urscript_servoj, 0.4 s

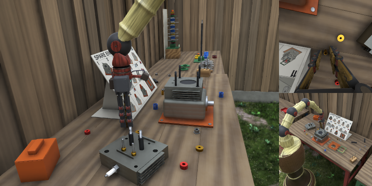R joints -8 52 22 64 0 41 -5, 737 102 30, 0 0 -100, -24 97 0, 26. Torso joints 269. Base. Camera 446 755 381, 32 -89 -33, -95 -31 -7
servoj([-0.1428, 0.9144, 0.3918, 1.1110, -0.0041, 0.7226, -0.0925])
rq_move(204)
set_torso([0.269])
set_base([0.000, 0.000, 0.0000])

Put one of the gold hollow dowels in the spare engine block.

rq_move(241)
set_base([0.000, 0.000, 0.0002])
